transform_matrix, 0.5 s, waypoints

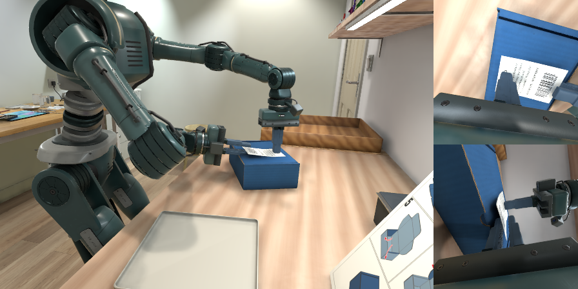R 441 -49 92, 98 12 -14, 13 3 99, 12. L 537 -34 88, 1 0 -100, -99 -10 -1, 0. Base. Camera 333 -884 345, 3 96 -28, 100 -2 2
right matrix: -0.125 0.135 0.983 0.441 0.992 0.035 0.121 -0.049 -0.018 0.990 -0.138 0.092; gripper: 0.012
left matrix: 0.104 -0.995 0.011 0.537 -0.995 -0.104 0.000 -0.034 0.001 -0.011 -1.000 0.088; gripper: 0.000
base: 0.000 0.000 0.000

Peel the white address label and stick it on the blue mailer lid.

right matrix: -0.126 0.139 0.982 0.433 0.992 0.037 0.122 -0.051 -0.019 0.990 -0.142 0.091; gripper: 0.013
left matrix: 0.104 -0.995 0.011 0.537 -0.995 -0.104 0.000 -0.034 0.001 -0.011 -1.000 0.078; gripper: 0.001
